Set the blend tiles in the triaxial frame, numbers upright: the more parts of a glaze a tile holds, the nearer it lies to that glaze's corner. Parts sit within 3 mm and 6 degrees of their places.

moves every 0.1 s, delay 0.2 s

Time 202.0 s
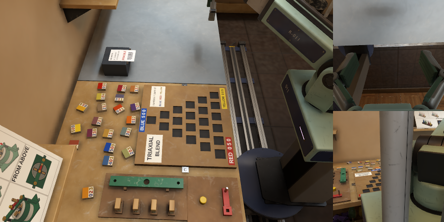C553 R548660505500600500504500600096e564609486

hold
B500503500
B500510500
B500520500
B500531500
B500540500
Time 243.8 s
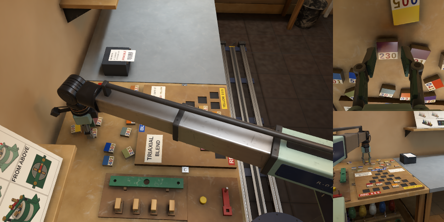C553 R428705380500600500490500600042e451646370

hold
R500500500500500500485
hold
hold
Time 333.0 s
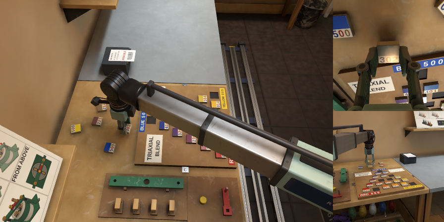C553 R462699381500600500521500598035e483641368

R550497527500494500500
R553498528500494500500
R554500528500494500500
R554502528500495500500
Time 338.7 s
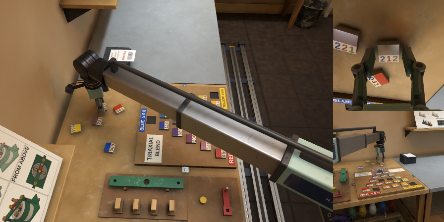C553 R433706411500600500476500597046e454648397

R500500500500500500481
hold
hold
hold
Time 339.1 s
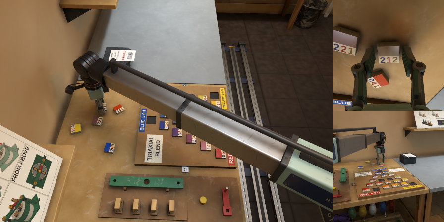C553 R433707411500600500476500597045e454649397

hold
hold
R500500500500500500491
hold
hold
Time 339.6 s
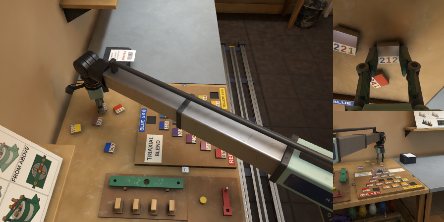C553 R433707411500600500476500597035e454649397

R500489500
R501479500
R505469499
R513469498500501500500
R528476497500503500500
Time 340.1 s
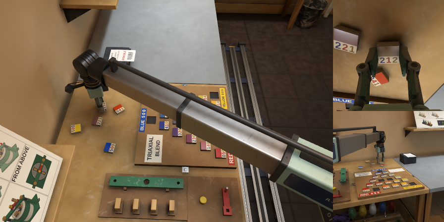C553 R433704411500600500476500597035e454646397

R545485495500504500500
R560493493500505500500
R568496492500506500500
R571497491500506500500
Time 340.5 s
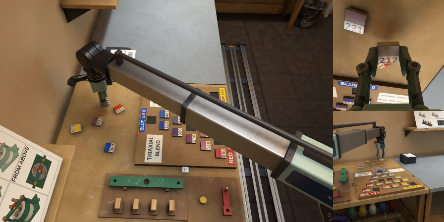C553 R440696410500600500478500598035e461639396

R572498492500506500500
R572499492500506500500
R572500491500506500500
R572501491500507499500
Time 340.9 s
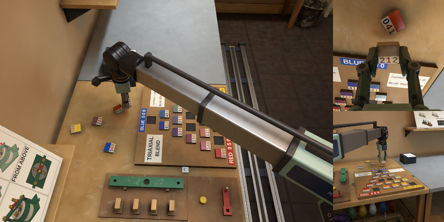C553 R463694407500600500485500599035e483638392

R572503491500507499500
R572504492500507499500
R572505492500506500500
R572506492500506500500
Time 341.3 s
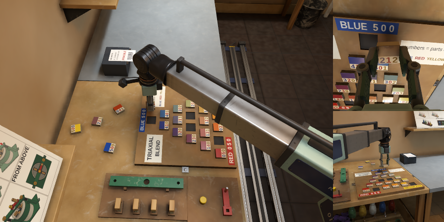C553 R487695404500600500493500600035e506638387

R570507491500506500500
R562507492500505499500
R550506494500504499500
R531503496
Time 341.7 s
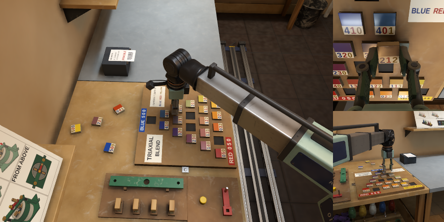C553 R511697401499600500500500600035e529640383

hold
hold
hold
R500500500
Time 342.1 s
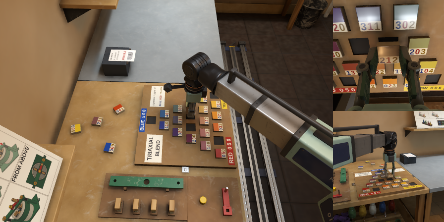C553 R524698399500600500503500600035e541641381

hold
R500505500
R500513501500501500500
R500518501
R499517501
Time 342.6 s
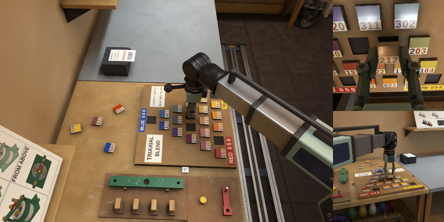C553 R524699399500600500503500600035e541641381

R500511500
R500506500
R500503500500500500510
R500501500500500500507
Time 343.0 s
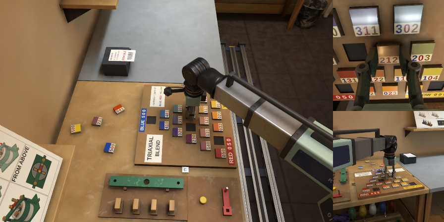C553 R524704400500600500504500600035e541646381

hold
hold
hold
hold
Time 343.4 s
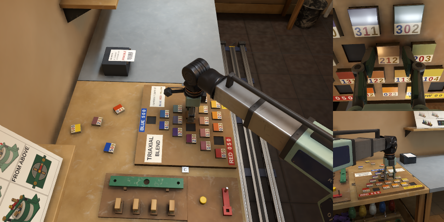C553 R524704400500600500504500600045e541646381

hold
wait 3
R500492500
R499485500
R495478500500501500500
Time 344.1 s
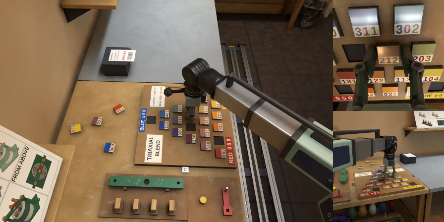C553 R524704400500600500504500600042e541646381

R488478501500504500504
R473483503500509500500
R458489505500514500500
R445494507499519500500
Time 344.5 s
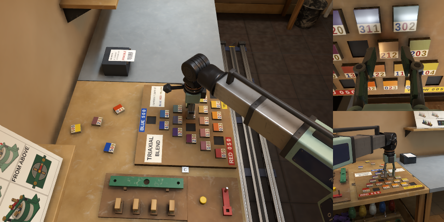C553 R522699400500600500505500600042e539641381

R438496508500522500500
R434498508500523500500
R433499508500523501500
R433501508500523501500
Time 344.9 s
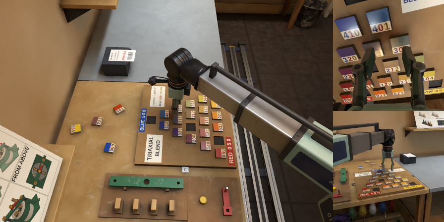C553 R507695402500600500524500597046e525639384

R434502508500523501500
R434504507500523500500
R433505508500523500500
R433507508500523500500
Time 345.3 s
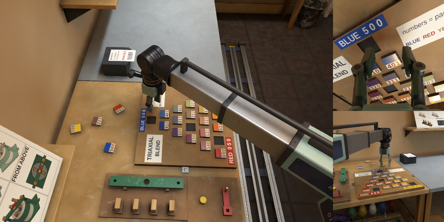C553 R485695404500600500549500587046e504639388

R435508508500522501500
R443508506500519501500
R455506505500515501500
R472504503500510500500
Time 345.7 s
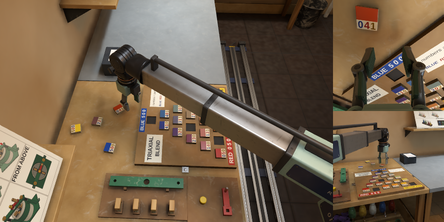C553 R463697407500600500570500571046e482640392

hold
hold
hold
hold
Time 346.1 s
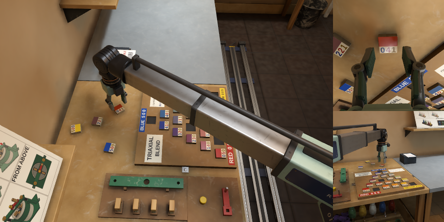C553 R451699409500600500579500561046e471642394

R500510500
R500520500
R500524500
R500519500
R500511500
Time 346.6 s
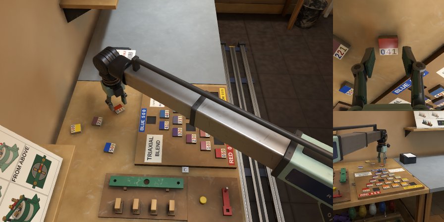C553 R451702409500600500580500561046e471644394

hold
hold
R500500500500500500481
hold
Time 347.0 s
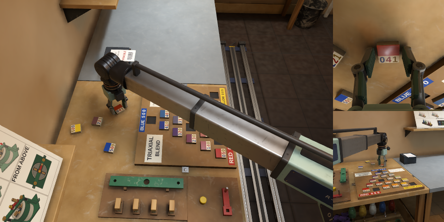C553 R451707409500600500580500561046e471649394

hold
hold
hold
hold
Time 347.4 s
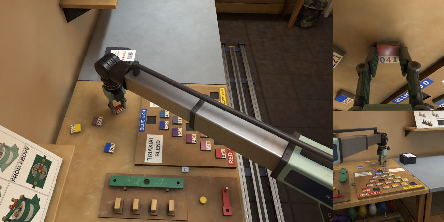C553 R451707409500600500580500561035e471649394

R500500500500500500491
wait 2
R500489500
R501478500
R505469498500499500500
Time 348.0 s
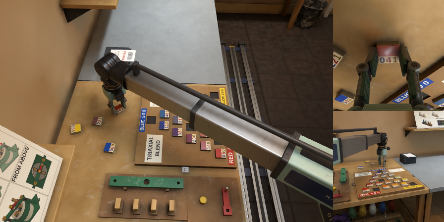C553 R451707409500600500580500561035e471649394

R512469495500497500500
R526477490500493500500
R542485484500489500500
R557493479500486500500
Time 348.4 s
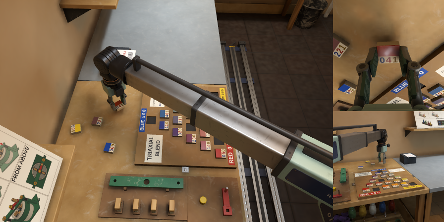C553 R452699408500600500579500561035e472642393

R565496475500484500500
R568497473500482500500
R568498473500482500500
R569499474500482500500
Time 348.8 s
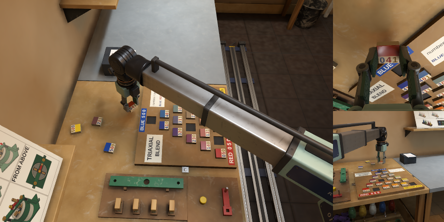C553 R468695402500600500569500572035e488638387

R569499474500482500500
R569500474500482499500
R569501473500482499500
R569502474500483499500
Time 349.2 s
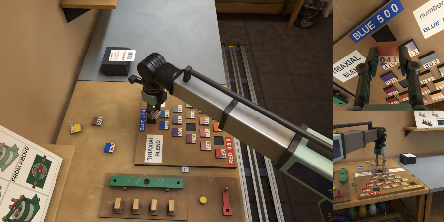C553 R491694393499600500553500585035e511638377

R569503473500483500500
R569504473500483500500
R569505474500482500500
R568506474500482499500
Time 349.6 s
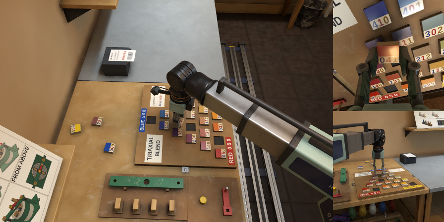C553 R514695384499600500535500594035e533638367

R567507475500483499500
R558506477500485499500
R547505481499488499500
R529503488499492499500
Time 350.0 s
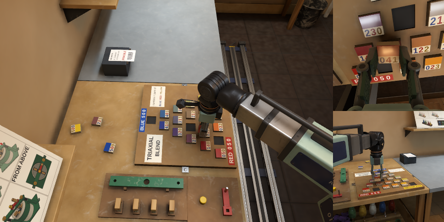C553 R536697375499600500515500599035e554640358

hold
hold
hold
hold
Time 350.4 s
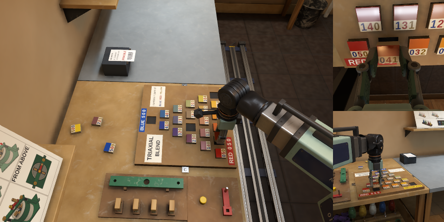C553 R549698370500600500504500600035e566641352

R501508500
R501516500
R501518500
R500515500
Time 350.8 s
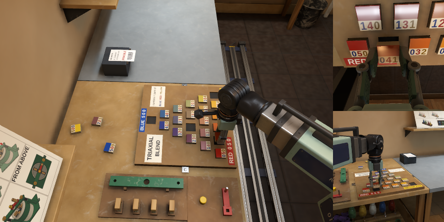C553 R549699370500600500504500600035e566641352

R500509500
R500505500501500501510
R500502500501500501507
hold
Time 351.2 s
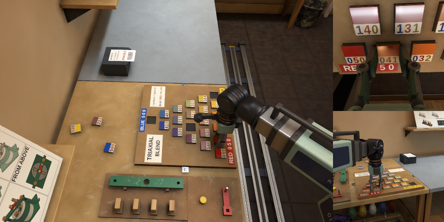C553 R549704370500600500504500600035e566646352

R500500500500500500500
hold
hold
hold
R500493500
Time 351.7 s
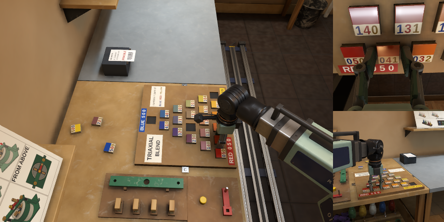C553 R549704370499600500504500600042e566646352

R499485500
R495478500
R488477499500500500504
R472483498500501500500
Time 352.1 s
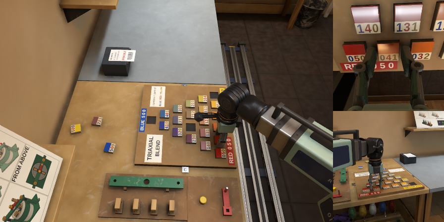C553 R549701371499600500504500600042e566644352

R456490497500502500500
R442495496
R433497495500503500500
R430497495
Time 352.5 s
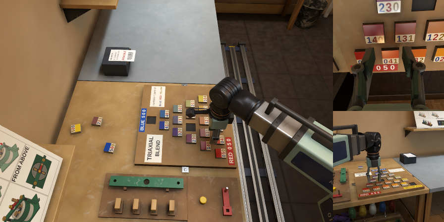C553 R539696370500600500505500600046e560639352

R428498494500503500500
R429499495499503500500
R429500494499503500500
R429501495500503501500
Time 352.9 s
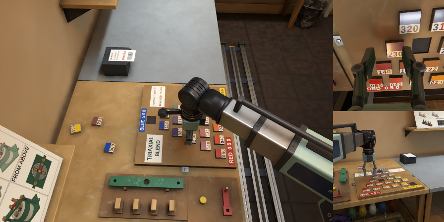C553 R516695368500600501508499600046e539639353

R429502494500503501500
R428502494
R428503495500502500500
R429505495500503500500
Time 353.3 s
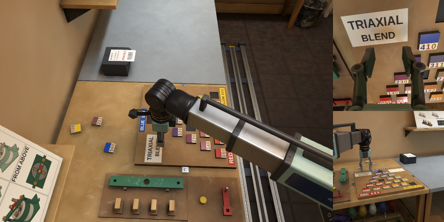C553 R493695367500600500511500599046e517639353

R429506495
R429506494500503501500
R430506495500503501500
R439506495
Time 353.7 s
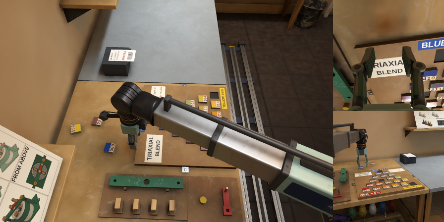C553 R469697365501600500514500599046e494640353

R452505496
R470503497
hold
hold
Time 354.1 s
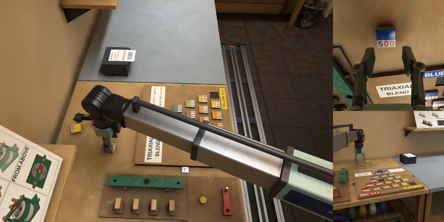C553 R449699364500600500517500599046e474642353

R500500501500501500500
hold
hold
R500500500
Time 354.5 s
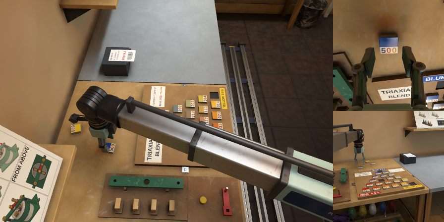C553 R447699363500600500517500599046e470642353

R500506500
R500516500
R500523500
R500521500
R500515500
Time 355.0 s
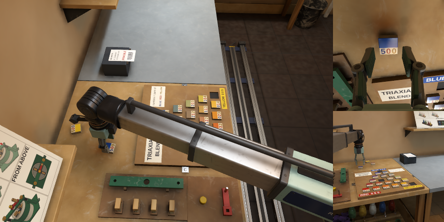C553 R447701363500600500517500598046e470643353

hold
hold
hold
R500500500500500500481
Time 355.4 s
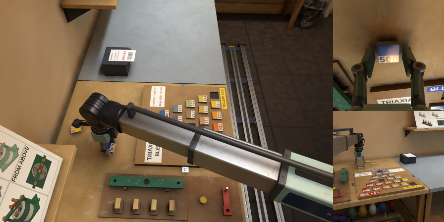C553 R447707363500600500517500598046e470648353

hold
hold
hold
hold
